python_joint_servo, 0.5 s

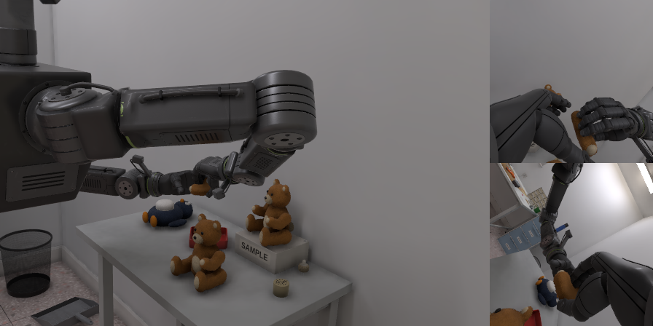R joints 108 50 -133 116 18 24 40, 436 -52 227, 24 53 -81, -20 85 49, 25, tips 13 20 104, 15 58 105, 4 56 104, -10 64 103, -23 55 92. L joints 23 41 -55 114 36 5 89, 442 -21 225, -6 -100 3, -99 6 -16, 81, tips 13 10 103, 18 -89 104, 4 -89 105, -10 -89 102, -23 -88 86. Torso joints 752. Base. Camera -191 -870 562, 66 71 -25, 74 -67 6
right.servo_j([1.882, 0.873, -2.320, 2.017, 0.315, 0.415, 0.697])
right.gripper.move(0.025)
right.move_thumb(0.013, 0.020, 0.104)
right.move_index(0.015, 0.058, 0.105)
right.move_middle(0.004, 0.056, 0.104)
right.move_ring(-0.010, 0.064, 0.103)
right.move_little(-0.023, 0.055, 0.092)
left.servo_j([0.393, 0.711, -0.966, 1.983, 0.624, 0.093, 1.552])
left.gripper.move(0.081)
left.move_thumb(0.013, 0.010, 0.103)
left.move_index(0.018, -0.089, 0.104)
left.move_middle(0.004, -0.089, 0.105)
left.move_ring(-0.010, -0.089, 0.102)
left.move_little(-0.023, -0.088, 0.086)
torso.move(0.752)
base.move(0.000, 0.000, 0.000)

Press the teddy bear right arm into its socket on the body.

right.gripper.move(0.010)
right.move_thumb(0.015, 0.056, 0.087)
right.move_index(0.017, 0.038, 0.098)
right.move_middle(0.003, 0.047, 0.101)
right.move_ring(-0.010, 0.054, 0.101)
left.servo_j([0.375, 0.650, -0.949, 1.976, 0.612, 0.052, 1.524])
left.gripper.move(0.066)
left.move_thumb(0.013, 0.000, 0.105)
left.move_index(0.018, -0.083, 0.106)
left.move_middle(0.003, -0.078, 0.105)
left.move_ring(-0.010, -0.076, 0.102)
left.move_little(-0.023, -0.078, 0.091)
